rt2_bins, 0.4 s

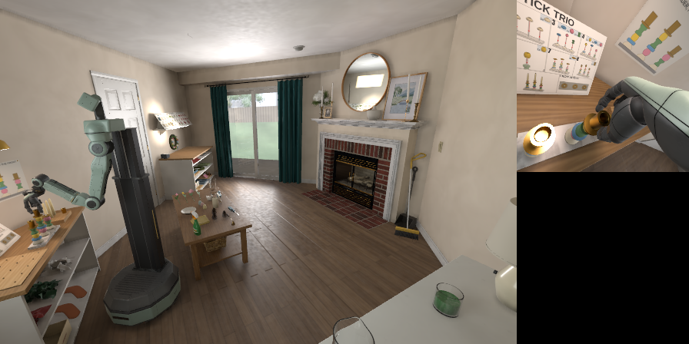R 232 -509 217, -1 0 -100, -9 -100 0, 16, tips 7 31 149, 33 80 150, 8 54 84, -14 50 74. Base. Camera 1353 1292 853, -94 -16 -29, -15 99 -4

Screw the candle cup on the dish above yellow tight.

0 128 128 128 128 128 128 255 136 141 127 123 115 125 128 128 128 128 128 128 128 128 128
